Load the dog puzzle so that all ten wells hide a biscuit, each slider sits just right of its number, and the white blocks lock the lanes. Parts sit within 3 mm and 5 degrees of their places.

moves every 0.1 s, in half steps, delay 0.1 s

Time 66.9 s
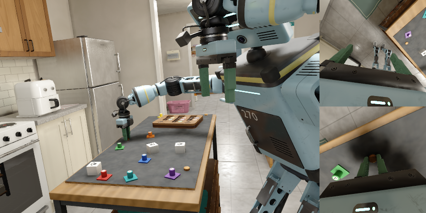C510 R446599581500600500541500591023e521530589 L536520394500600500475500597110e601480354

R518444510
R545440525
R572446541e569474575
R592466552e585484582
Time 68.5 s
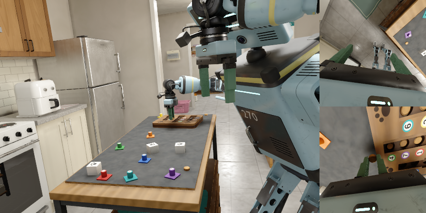C510 R517585621499600500541500591023e591538624 L536520394500600500475500597110e601480354

R598502555e593496486
R592508552e582496483
R578512544e571504480
R557520531e544508484
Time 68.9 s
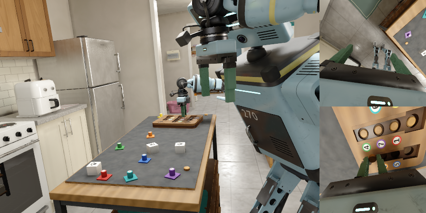C510 R537586632499600500541501591023e611540621 L536520394500600500475500597110e601480354

R534522520e528508489
R516516510
R503506503501500499500
hold
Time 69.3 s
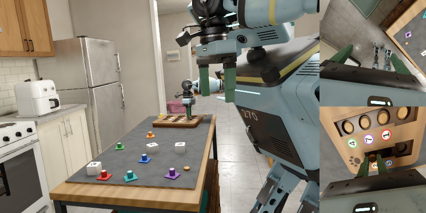C510 R544589635499600500541500591023e619541618 L536520394500600500475500597110e601480354

hold
R500508500
R500518503499502499500
R500526503
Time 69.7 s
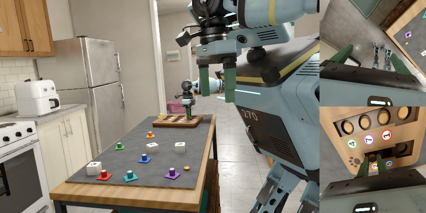C510 R544591635500600500541500591023e618541618 L536520394500600500475500597110e601480354

R499528501
R500522500
R500512500499500501504
hold
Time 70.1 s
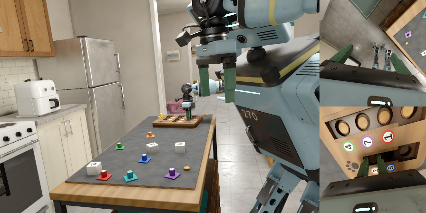C510 R544595636501600500542500591023e618541618 L536520394500600500475500597110e601480354

R500498500
R499482499e500502500
R499466496e500502500
R491458483
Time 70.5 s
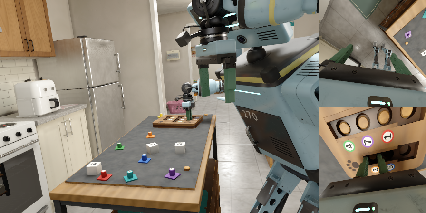C510 R544595636500600499542501591027e618542618 L536520394500600500475500597110e601480354

R479458465
R463468438
R453480417500500500511e459496513
R452492404e453502513
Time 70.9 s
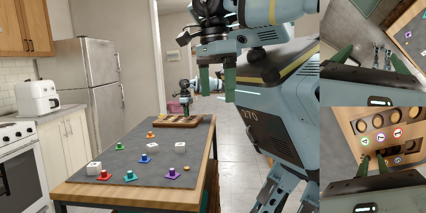C510 R538586626500600499542501591027e615540619 L536520394500600500475500597110e601480354

R452498401e445500513
R453500400
R457500398
R462502397500500500500e432486511
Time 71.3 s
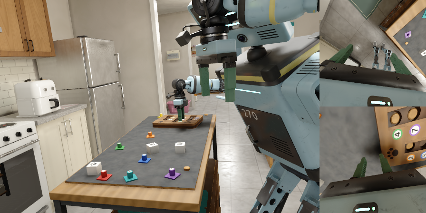C510 R529585607500600500542500591038e604539622 L536520394500600500475500597110e601479354

R464500397e421488506
R467500397e414484502
R469498395e409478497
R473500394e404476492
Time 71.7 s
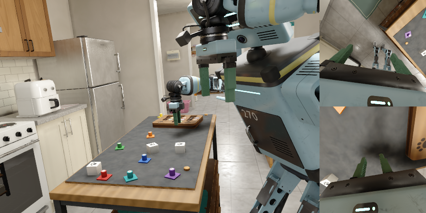C510 R520585582500600500542500591038e587536624 L536520394500600500475500597110e601480354

R476500394
R480502393
R483500393
R486500393
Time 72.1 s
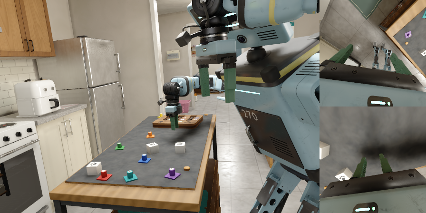C510 R516585562500600500542500591038e565530620 L536520394500600500475500597110e601480354

R487500391e392472447
R491500390e395472435
R495498391e401472427
R500500393
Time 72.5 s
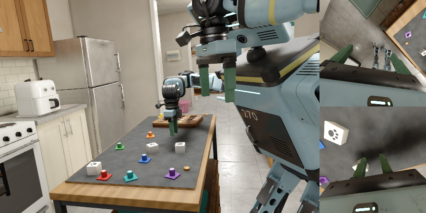C510 R513585535500600500542499591038e541524609 L536520394500600500475500597110e601480354

R501500391
R504500391
R507500391e430484403
R510500391e439486397
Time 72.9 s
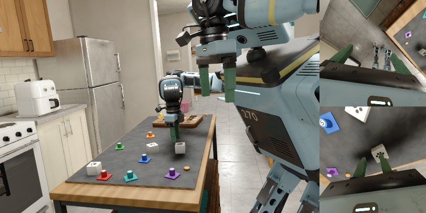C510 R513585512500600500542500591038e522520590 L536520394500600500475500597110e601480354

R512500391e447490394
R515502391e456496391
R517502395e466498393
R518502402e476500397
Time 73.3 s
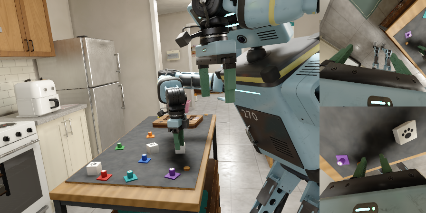C510 R516585488500600500542499591038e511518566 L536520394500600500475500597110e601480354

R518508414e484504408
R514514438
R508516460
R506514483
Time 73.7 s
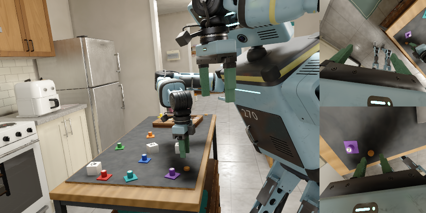C510 R519587472500600501542499591038e507518547 L536520394500600500475500597110e601479354

hold
hold
hold
R497516500
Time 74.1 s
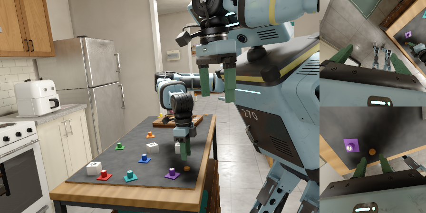C510 R520589470500600500542500591038e506520545 L536520394500600500475500597110e601480354

R497534500
R499548499
R500550500
R500538500
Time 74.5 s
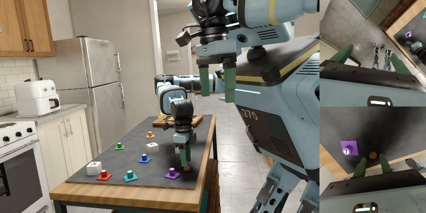C510 R519596470500600500542500591038e506523544 L536520394500600500475500597110e601480354

R500520500
R500508500
hold
hold
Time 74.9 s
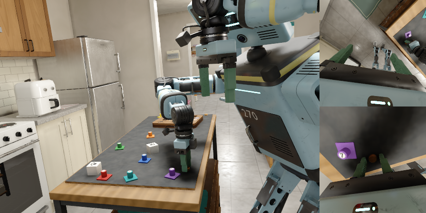C510 R519600470500600500542500591038e506527544 L536520394500600500475500597110e601480354

R500500500500500500483
hold
hold
hold
R500498500
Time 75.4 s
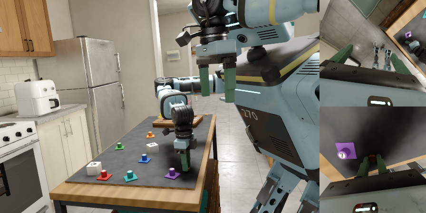C510 R519600470500600500542500591023e506527544 L536520394500600500475500597110e601480354

R500492500
R500482500
R499462507
R496442518e503460525
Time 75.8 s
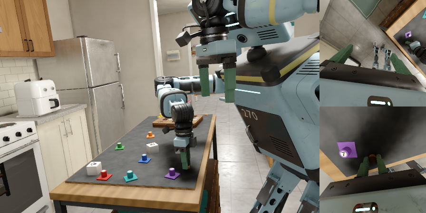C510 R519598470500600500542500591023e506526544 L536520394500600500475500597110e601480354

R490434547
R486440576
R482460598
R482482609
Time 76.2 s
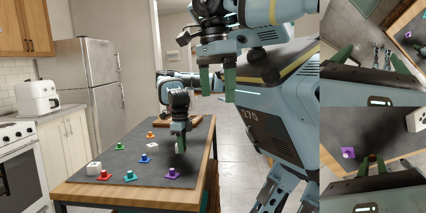C510 R517584482500600500542500591023e508518555 L536520394500600500475500597110e601480354

R483496613e541500614
R485500612e550502609
R488500612e560508610
R492500613e570514609
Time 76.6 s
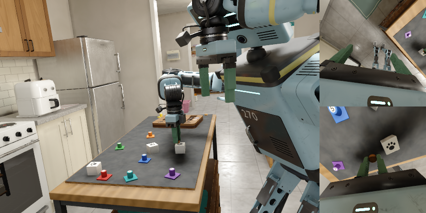C510 R514583507500600500542500591023e516518580 L536520394500600500475500597110e601480354

R492500613e578514600
R495500613
R499500615
R502500615
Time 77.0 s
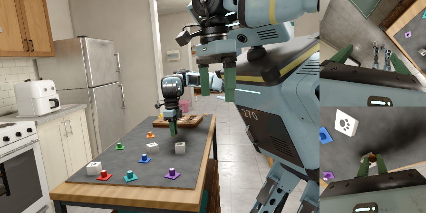C510 R512583528500600499542501591023e533521602 L536520394500600500475500597110e601479354

R505498612
R506500613
R509500613
R513500612e606530535
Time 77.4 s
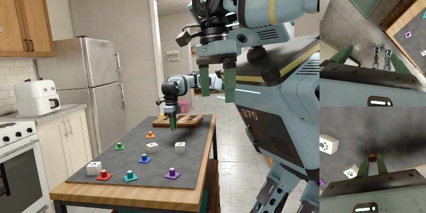C510 R513583553500600499542500591023e556527617 L536520394500600500475500597110e601480354

R517500613e605536525
R520500613
R523500610
R526500610
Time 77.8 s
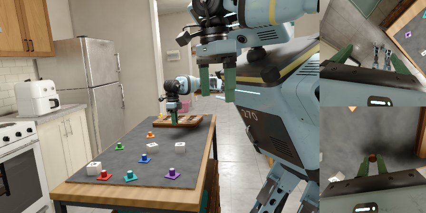C510 R518583580500600499542501591023e579534623 L536520394500600500475500597110e601480354

R530500609e581524498
R533500609e574524494
R537500607e565518491
R540500605e564496493
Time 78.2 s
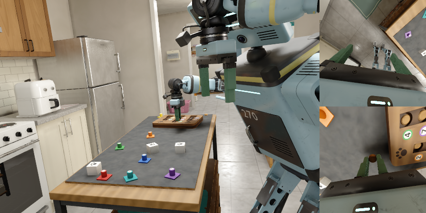C510 R524583604500600499542501591023e596539623 L536520394500600500475500597110e601480354

R544500603e561486493
R547498603
R548498602503500500500
R553500600e542500489
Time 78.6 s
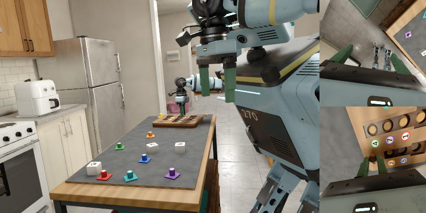C510 R534583626500600499542501591023e609538621 L536520394500600500475500597110e601480354

R558502597e538506487
R558504595e530502490
R557510585e521500493
R550516572e517498494
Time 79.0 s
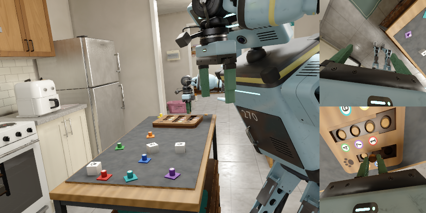C510 R547584647500600500542500591023e617538619 L536520394500600500475500597110e601480354

R537528551e510506496
R520530528
R507518510
R503506503
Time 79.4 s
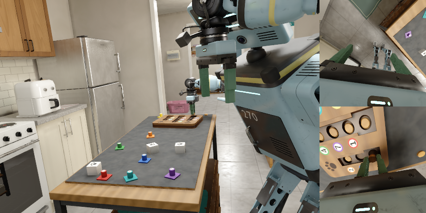C510 R553589656500600500542500591023e620539618 L536520394500600500475500597110e601480354

hold
hold
R499508499
R497518500499500501500
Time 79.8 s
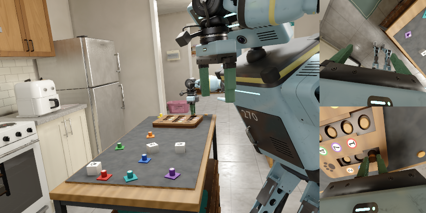C510 R554590657500600500542500591023e620539618 L536520394500600500475500597110e601480354

R497526500
R500528500
R500522500
R500512500500500500503
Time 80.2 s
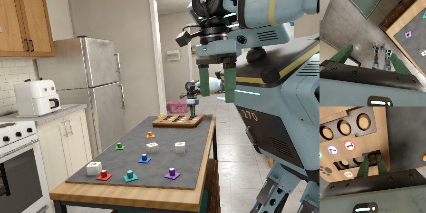C510 R553595657499600500542501591023e620540618 L536520394500600500475500597110e601480354

hold
R500498500
R500482500
R503468503e499498501
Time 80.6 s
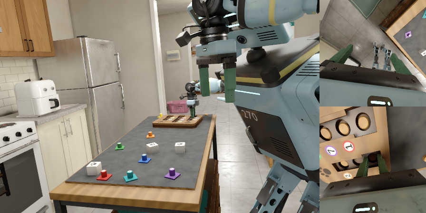C510 R553596657499600500542501591026e620540618 L536520394500600500475500597110e601480354

R516466518
R533472538
R552484561
R567492578499500499512e499492501
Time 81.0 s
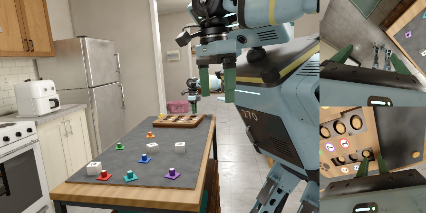C510 R558589662499600500542501591026e620539618 L536520394500600500475500597110e601480354

R572496586501500499500e494494503 Le500498500
R570498583e486494509
R564500578
R558502569
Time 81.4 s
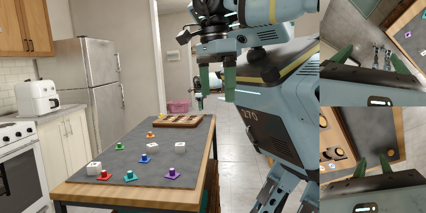C510 R571588678499600499542501591038e619537618 L536519394499600500475500597110e601480354

R544500555
R530502538
R514502520
hold
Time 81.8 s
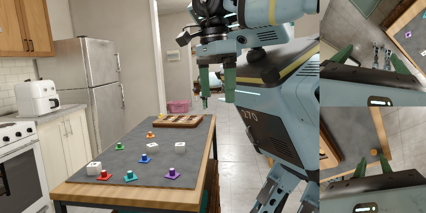C510 R582589690499600500542501591038e614535620 L536520394500600500475500597110e601480354

hold
R500500500
R500504500
R500518500
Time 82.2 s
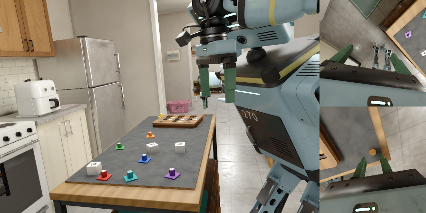C510 R582589691500600500542500591038e614535620 L536520394500600500475500597110e601480354

R500534500
R500546500
R500548500
R500536500e494522500 Le499500499
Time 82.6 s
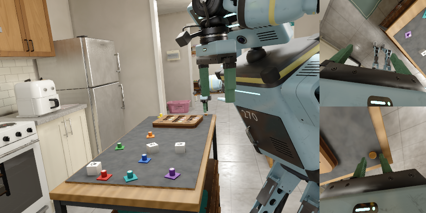C510 R582595690500600500542500591038e613537620 L536520394500600500475500597110e601480354

R500520500
R500510500
hold
hold
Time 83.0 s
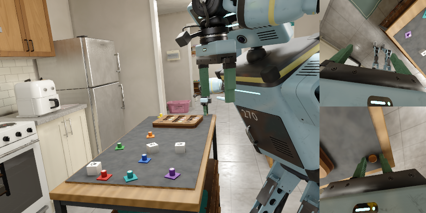C510 R582601690500600500542500591038e613540620 L536520394500600500475500597110e601480354

R500498500501500499482
hold
R500500500
hold
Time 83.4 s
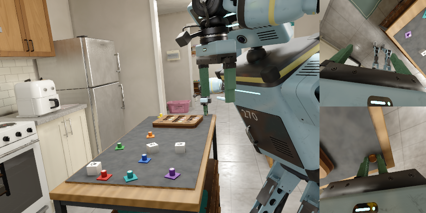C510 R582601690500600501542499591023e613540620 L536520394500600500475500597110e601480354

R500498500
R500492500
R499482499
R496464493
R489450483
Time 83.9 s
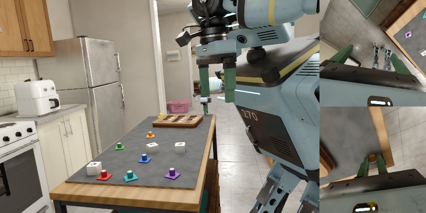C510 R582599690500600501542499591023e613539620 L536520394500600500475500597110e601480354

R472448463
R456454442e531494489
R446470427e528504489 Le501496501
R442486422e524504490
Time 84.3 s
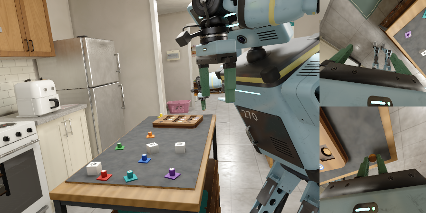C510 R576588683501600501542499591023e619536619 L536520394500600500475500597110e601481354

R439496420e514506494
R440502418497500500500e507510496
R439502420e503508497
R440504421e497508500
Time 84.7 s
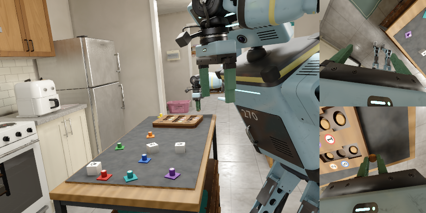C510 R563586666501600501542499591023e622537617 L536520394500600500475500597110e601480354

R445506425499500501500e492508503
R452508435e487510504
R465514453e487508504
R476518470
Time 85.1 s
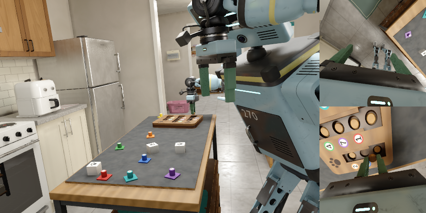C510 R552587650500600501542499591023e621539617 L536520394500600500475500597110e601480354

R489512486
hold
hold
R500510500499500501500
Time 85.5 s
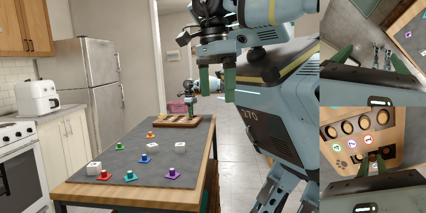C510 R549590646500600500542500591023e620539618 L536520394500600500475500597110e601480354

R500520497
R501526499499500501500
R500526500
R500520500
